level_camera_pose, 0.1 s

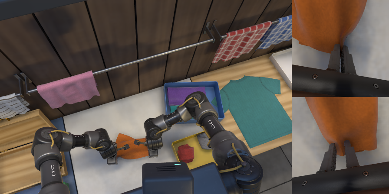R 37 1254 240, -4 100 -1, -9 0 100, 19. L -167 1260 205, 5 100 1, 9 0 -100, 5. Camera 1284, 0 91 42, 100 0 0
R509813310496600499491500600019 L458815301505600501509500400005

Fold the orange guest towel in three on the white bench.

R509814310496600499491500600022 L458815301505600500509500400004
